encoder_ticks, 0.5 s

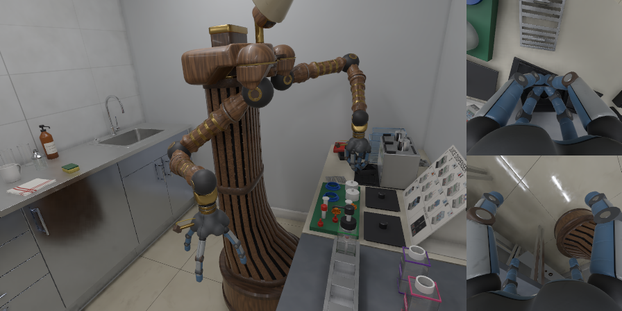R joints -6 -58 71 130 54 -97 -131, 3 -616 57, 0 0 -100, 0 100 0, 195, tips 0 -110 179, 109 0 179, 0 109 179, -109 0 179. L joints 43 99 -129 126 -109 53 -117, 493 201 63, 1 0 -100, -91 40 -1, 2, tips 0 11 177, 10 0 177, -1 -11 177, -11 -1 177. Torso joints 362. Base. Camera 383 -1243 695, -37 86 -36, 93 36 -9
1980,1388,2858,3523,2662,940,554,195,0,-110,179,109,0,179,0,109,179,-109,0,179,2537,3174,575,3487,810,2654,716,2,0,11,177,10,0,177,-1,-11,177,-11,-1,177,362,0,0,2048

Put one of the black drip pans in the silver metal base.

1979,1388,2859,3523,2664,939,554,195,0,-110,179,109,0,179,0,109,179,-109,0,179,2502,3186,554,3469,820,2624,503,0,0,-14,160,-24,-2,149,4,22,151,22,7,152,361,0,0,2048
